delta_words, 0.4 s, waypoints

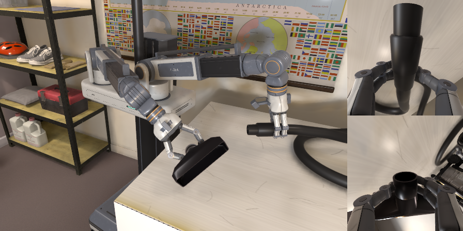R 66 463 658, 71 64 -31, 71 -63 33, 37, tips 0 -26 144, 12 27 146, -12 27 146. L 364 447 780, 21 98 7, 4 -8 100, 38, tips 0 27 144, 12 -28 146, -12 -29 147. Camera 558, 1 45 89, 100 -1 0

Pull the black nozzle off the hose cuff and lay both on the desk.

R left 17 down 15 away 20 tipnear 3 ccw 9 tipleft 17 close 15t500537481i500468488m500469488 L right 68 down 1 away 15 tipaway 2 cw 25 tipright 5 close 15t500462480i500533487m500533487
